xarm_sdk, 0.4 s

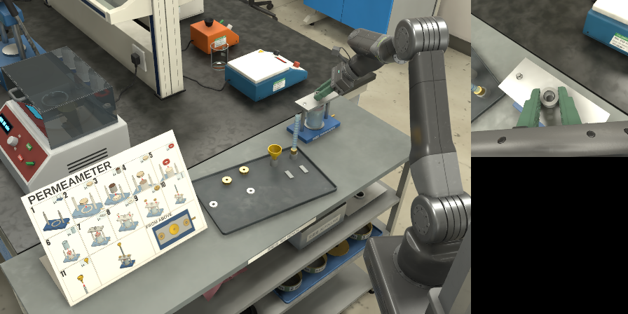R 689 179 147, 16 66 -73, 97 -24 0, 23. Base. Camera -779 572 1140, 76 -6 -65, -7 -100 1
arm.set_servo_cartesian([688.9, 178.8, 146.5, 180.0, -43.1, 76.2])
arm.set_gripper_position(179)
base.move(0.0, 0.0, 0.0)

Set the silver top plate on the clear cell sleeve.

arm.set_servo_cartesian([688.8, 178.5, 139.1, 179.9, -43.1, 76.2])
arm.set_gripper_position(0)
base.move(0.0, 0.1, 0.0)
